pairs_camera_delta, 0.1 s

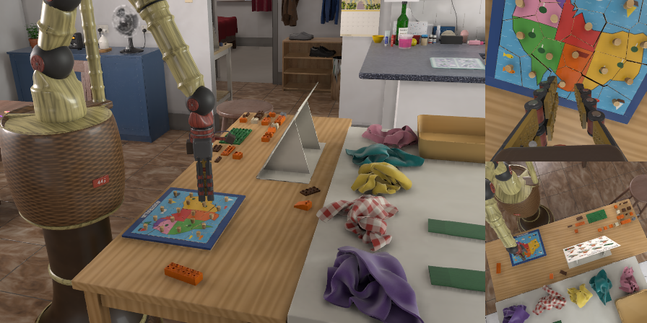R -108 90 1434, 3 93 38, -5 -38 93, 25. Base. Camera 725, -3 -92 -38

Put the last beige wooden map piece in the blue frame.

position x=-24 y=-47 z=-7 rotation rx=+0.1 ry=-0.1 rz=+0.3 | base forward=+0 left=+0 turn_left=+0.0
